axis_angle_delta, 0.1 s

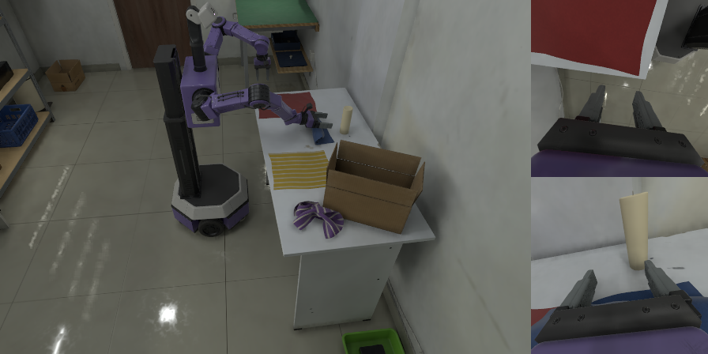R 697 -155 53, 98 7 -21, 7 -100 -1, 85. L 384 266 102, 0 0 -100, -100 0 0, 50. Base. Camera 240 -1696 1102, 6 73 -68, 100 -9 -1

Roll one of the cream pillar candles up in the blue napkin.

right position: 0.0 0.0 0.7; rotation: -0.95 -0.31 0.02 0.5; gripper: 8.5
left position: 0.0 0.0 0.0
